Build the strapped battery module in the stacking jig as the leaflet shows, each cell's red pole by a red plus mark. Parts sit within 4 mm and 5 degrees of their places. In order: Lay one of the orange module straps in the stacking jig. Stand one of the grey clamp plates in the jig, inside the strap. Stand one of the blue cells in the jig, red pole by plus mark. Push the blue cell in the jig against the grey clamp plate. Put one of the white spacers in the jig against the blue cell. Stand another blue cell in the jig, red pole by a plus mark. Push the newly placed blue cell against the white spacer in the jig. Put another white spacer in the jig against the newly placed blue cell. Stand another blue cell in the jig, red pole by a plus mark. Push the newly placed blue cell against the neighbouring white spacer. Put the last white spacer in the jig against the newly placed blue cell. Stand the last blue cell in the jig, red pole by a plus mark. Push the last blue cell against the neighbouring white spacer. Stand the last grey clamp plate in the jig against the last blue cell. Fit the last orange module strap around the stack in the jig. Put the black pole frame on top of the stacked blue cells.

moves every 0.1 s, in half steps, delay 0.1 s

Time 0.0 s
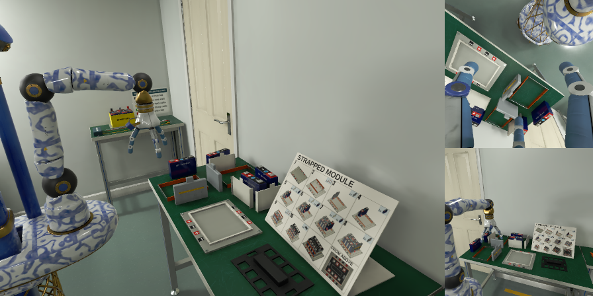C520 R422588506501600501447500585142t500418647i571541647m429541647e346522478

hold
R500494500
R500482500e500482500
R500466500e500464500
R500452500e500454500
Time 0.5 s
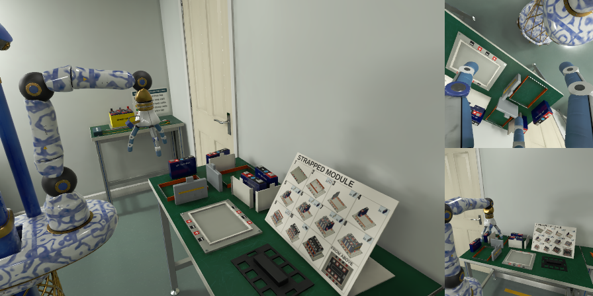C520 R422584506501600501447500585142t500418647i571541647m429541647e345519478

R500448500e500456500
R500450500e500458500
R500456500e500458500
R500458500e500458500
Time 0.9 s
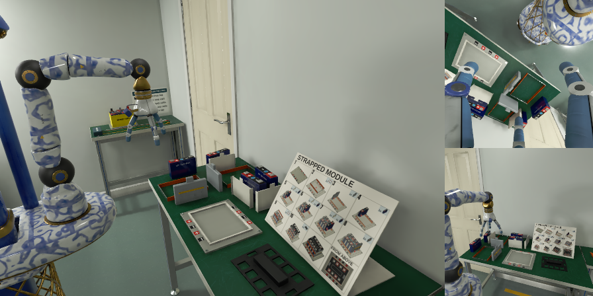C520 R422575506501600501447500585142t500418647i571541647m429541647e345512478

R500458500e500458500
R500464500e500458500
R500478500e500464500
hold
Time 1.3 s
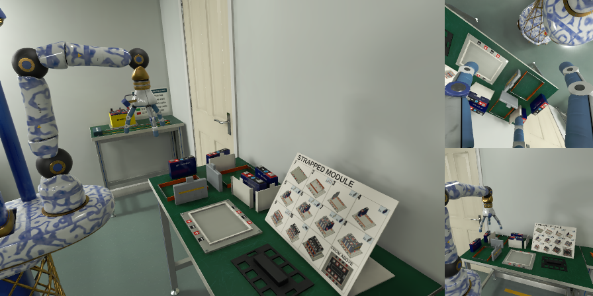C520 R422567506501600501447500585142t500418647i571541647m429541647e346501478

hold
hold
hold
hold
B502501499
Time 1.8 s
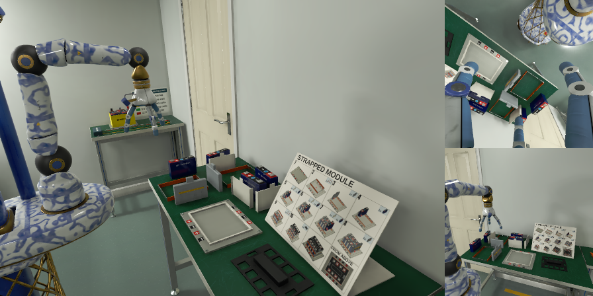C520 R422567506501600501447500585142t500418647i571541647m429541647e346501478

B508503497
B516506494
B525509492
B532512489
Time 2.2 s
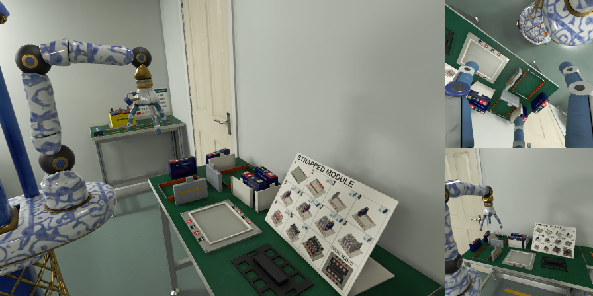C520 R427567510501600501448500585142t500418647i571541647m429541647e349501483

B538514487
B542515485
B545516484
B545516483
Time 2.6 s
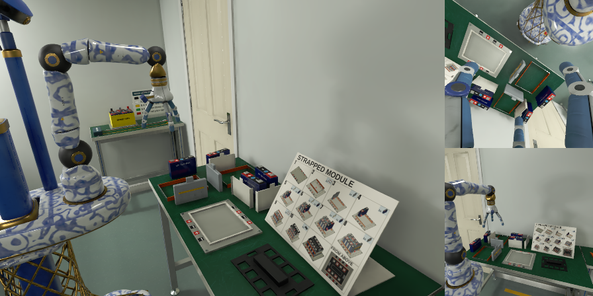C520 R438567519501600501451500587142t500418647i571541647m429541647e358501492

B544516484
B541515485
B537513487
B531511489
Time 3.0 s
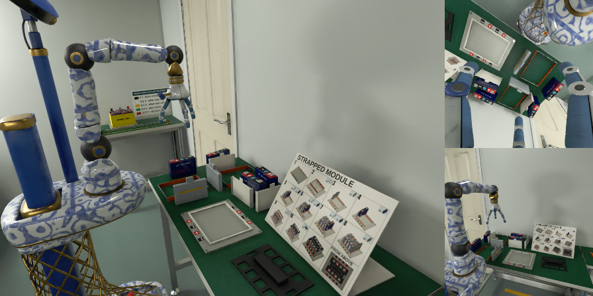C520 R453567530501600501456500590142t500418647i571541647m429541647e374501509

B523509492
B515506495
hold
hold
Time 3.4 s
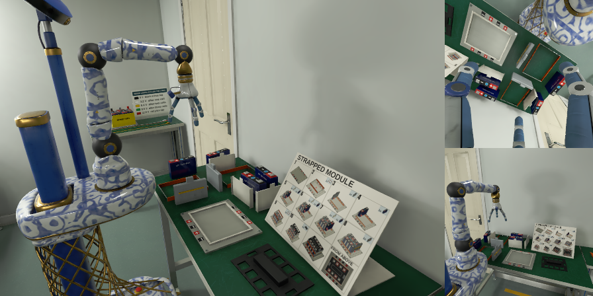C520 R459567534501600500457500590142t500418647i571541647m429541647e379501514

hold
hold
hold
hold
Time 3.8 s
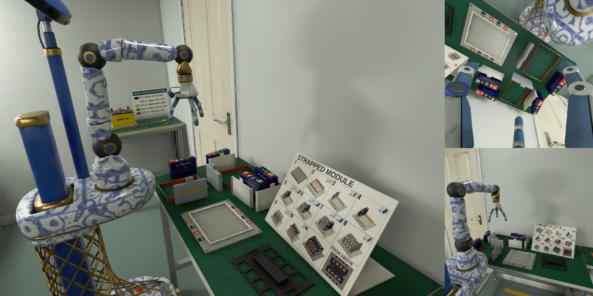C520 R459567534501600501457500590142t500418647i571541647m429541647e379501514

hold
R490500512t500505500i495497500m505497500
R476500528t500511500i491495500m509495500
R457502549t500511500i490494500m510494500
R446506566t500509499i491495499m509495499
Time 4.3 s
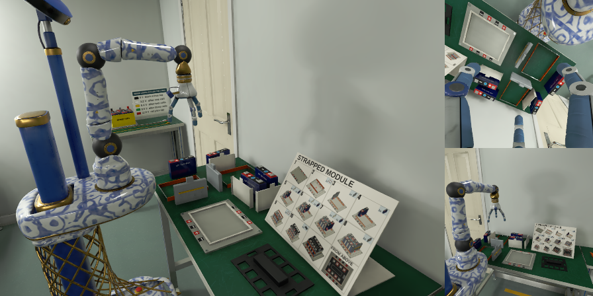C520 R456567536501600501457500590136t500424647i565538647m435538647e377501513

R444528570t500507500i491495500m509495500
R454550564t500505500i490495500m510494500
R466574554500498500500t500506500i490494500m510494500
R473590549t500507500i490494500m510494500
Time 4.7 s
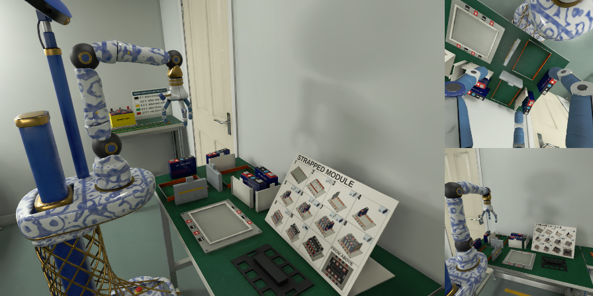C520 R445573550501600500457500590110t500435647i554531647m446531647e373501512

R477598546t500508500i490494500m510494500
R477598546t500508500i490494500m510494500
R477598546t500508500i490494500m510494500
R477596546t500508500i490494500m511494500
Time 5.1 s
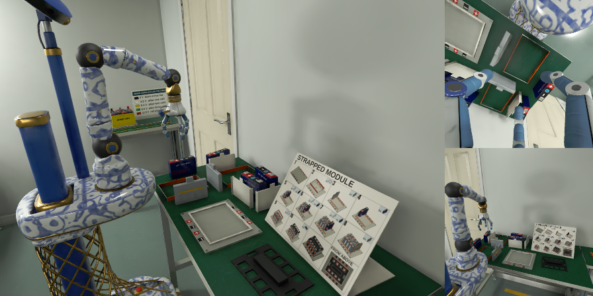C520 R440592560501600500456501590085t500444647i541524647m459524647e378501516

R479596546t500509500i489494500m511494500
R479596546502498500500t500511500i489494500m511494500
R479598546t500512500i489494500m511494500
R479598546t500512500i495497500m505497500
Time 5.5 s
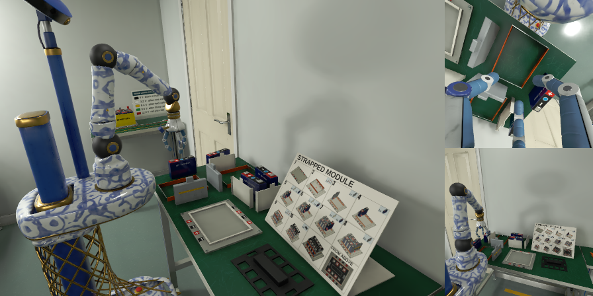C520 R435616571500600500456500590055t500457647i527516647m473516647e389503529

R479598546t500512500i495497500m505497500
R479596546t500513500
R479594546500498500500t500506498i489494496m511494496
R481588544t500502500i499499500m501500500
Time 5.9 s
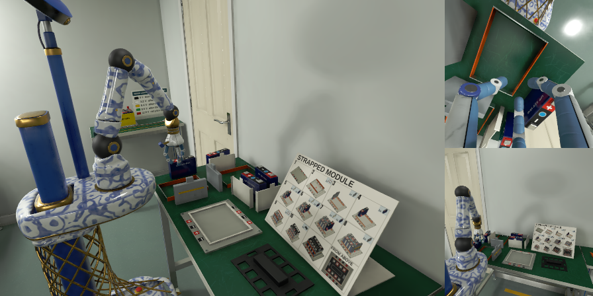C520 R431634579500600500456500590037t500471647i522513647m478513647e397508540

R485566533t500503499i497498499m502499499
R491542520t500502501i504502502m496502502
R495520509i503502501m497501501
hold
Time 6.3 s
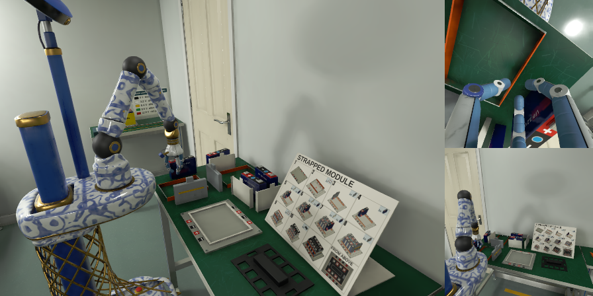C520 R427648586500600499455501589029t500476646i518511646m482511646e404515553

hold
R502498500
R502502500
R502512500
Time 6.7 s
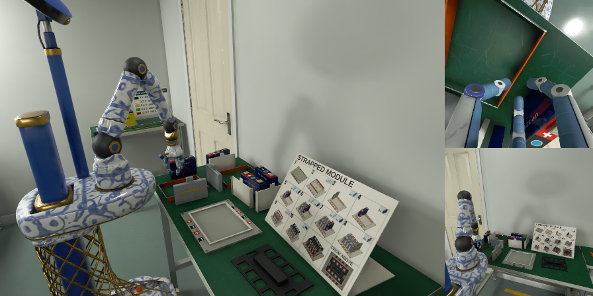C520 R427649587500600500455500589033t500476647i521512647m479512647e404516554

R502524498
R502536498
R502544498502500500500
R502542498
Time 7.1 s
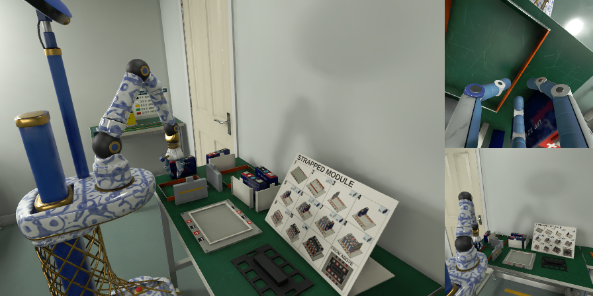C520 R428654586500600500455500589033t500476647i521512647m479512647e406518557

R500532498
R500516500
hold
hold
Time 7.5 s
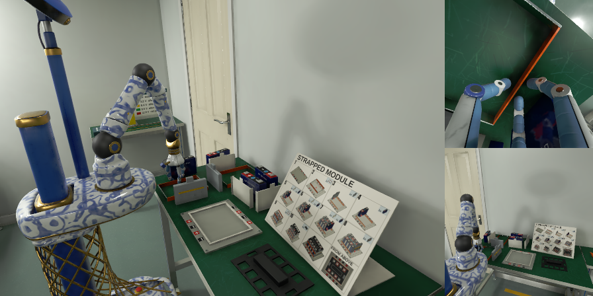C520 R428661586500600500455500589033t500476647i521512647m479512647e410523560

R500500498t500503500i497498500m503498500
Rt500505500i495497500m505497500
Rt500505500
Rt500505500i495497500m505497500
Rt500505500i495497500m505497500
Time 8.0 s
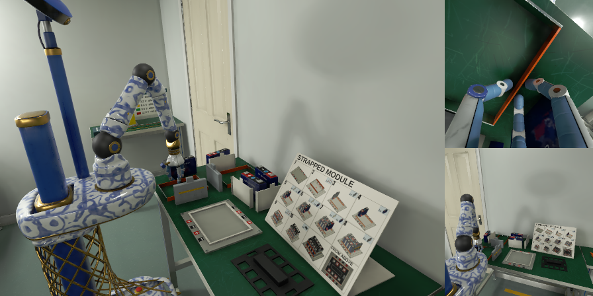C520 R428661586500600501455500589023t500481647i517510647m483509647e410523560

Rt500505500i495497500m505497500
Rt500505500i495497500m505497500
Rt500505500i495497500m505497500
Rt500505500i495497500m505497500
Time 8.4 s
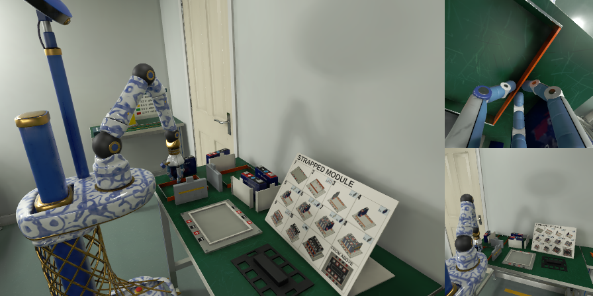C520 R428661586500600501455500589010t500487647i511507647m489506647e410523560

Rt500501499i495497499m506497499
Rt500502499m502499499
Rt500513494i486492491m514492491
Rt500523486i475485479m525485479
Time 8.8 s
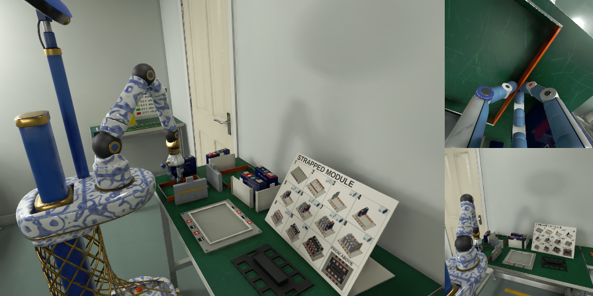C520 R428661586500600501455500589004t500488647i507505647m493505647e410523560

Rt500529479i468481468m532480468
Rt500527481m532481469
Ri469481470
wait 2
R500482500
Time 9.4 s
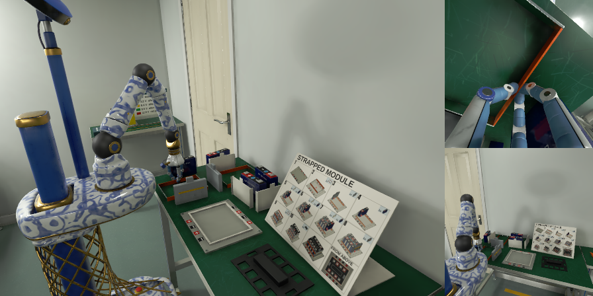C520 R428661586500600501455500589000t500491646i505504645m495504646e410523560

R500462500
R500432500e465458461
R500406500e451448445
R500390500e445446434
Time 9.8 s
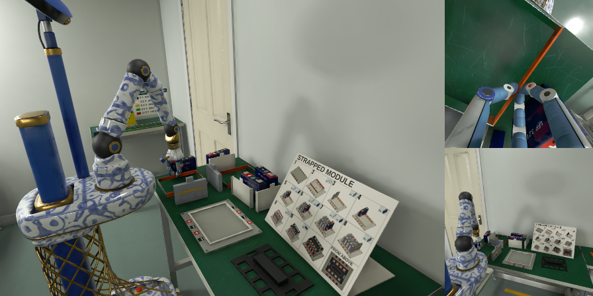C520 R428651586500600501455499589000t500491646i505504645m495504646e406518556

R505388495498502500500
R522394484498510502500
R542404473498518502500
R566432459498528502500
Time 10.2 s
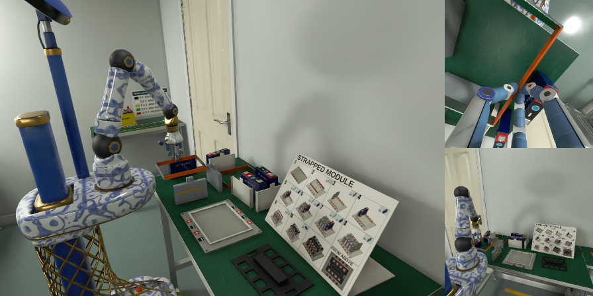C520 R432626583499600501461499592000t500491646i505504645m495504646e395506538

R585460448496534501500
R594482440496538501500t500527481
R595494438498540502500
R595500438498540502500
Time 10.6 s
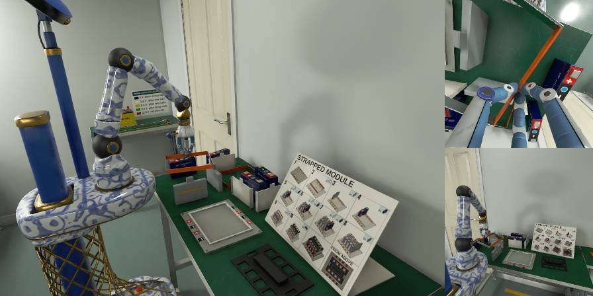C520 R450620571498600500486499599000t500491646i505504645m495504646e399507535

R595502438496540501500
R591502435496540499500
R588504429496542499500
R583506424496544501500
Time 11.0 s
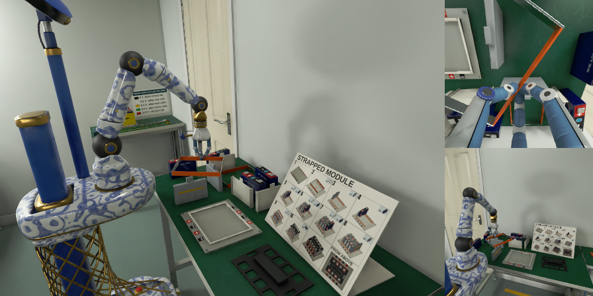C520 R467621559497600499512501599000t500491646i505504645m495504646e407510536

R578510417496544501500
R571512412496546499500
R562514409496546499500e546526495
R555518404496546499500e545528493
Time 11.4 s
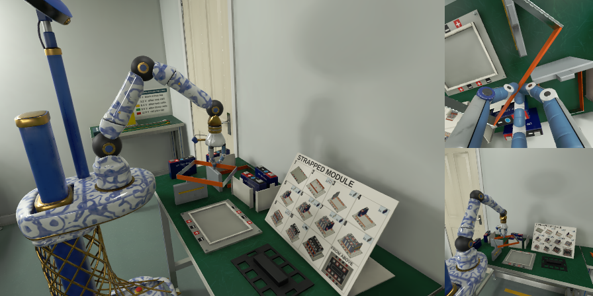C520 R485624539495600499547503588000t500491646i505504645m495504646e420516534

R549522401496544501500
R540524398496544501500
R538524399494544499500
R536524397494546499500
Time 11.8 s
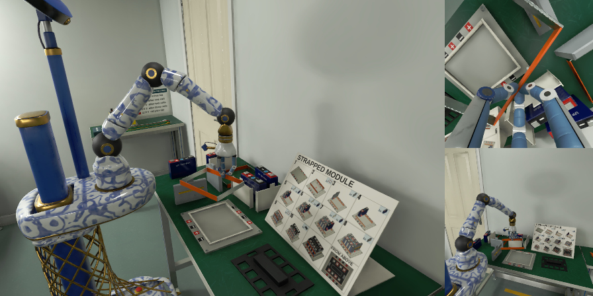C520 R493628521494600498570505571000t500491646i505504645m495504646e428521531

R536526399496544499500
R530536412496538499500
R524550435496528501500
R512568464496516501500t500523483
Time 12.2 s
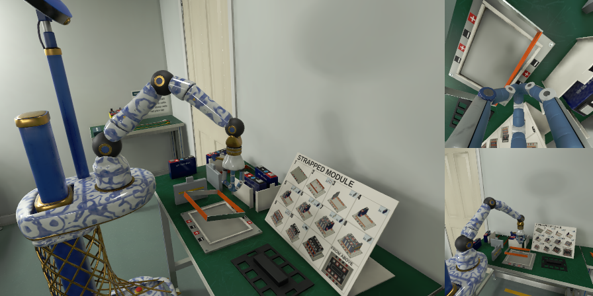C520 R501637500493600497589508546000t500494644i505503645m495503645e440531524

R506578485
R501560496500502498500t500500502i499499501m502499501
R500526500
Ri498499501
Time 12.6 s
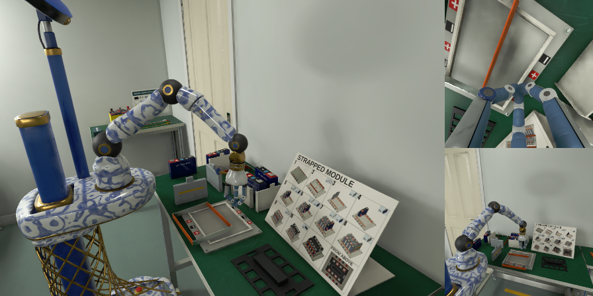C520 R502649497493600497590508542000t500492647i507504647m493504648e445537523

Rt500505497i491495495m509495495
R500500500t500505497i492495495m508495495
Rt500504498i494496496m507496496
R496500499t500503499i495497497m506497497
R486500498502498498500t500497499i501501498m500501498
